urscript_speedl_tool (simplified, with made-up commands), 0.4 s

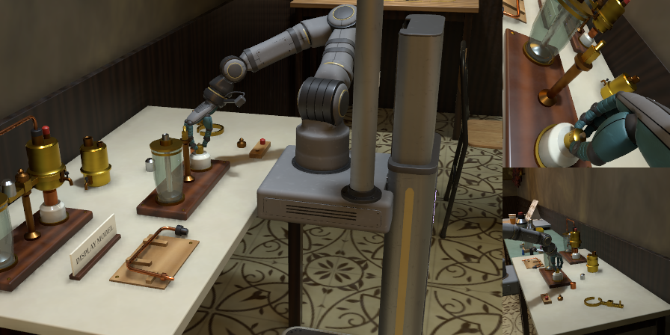R -153 645 1635, 0 100 -1, -93 0 -36, 14, tips 12 27 104, 20 53 106, 5 53 105. Base. Camera 733, -1 40 92, 100 3 0

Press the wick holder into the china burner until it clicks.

speedl(in_tool([0.001, 0.002, -0.005, 0.00, -0.02, 0.00]), a=5)
rq_move(255)
set_thumb([0.000, 0.003, -0.001])
set_index([0.000, -0.003, 0.000])
set_middle([0.000, -0.002, -0.001])
set_base([0.000, 0.000, 0.000])
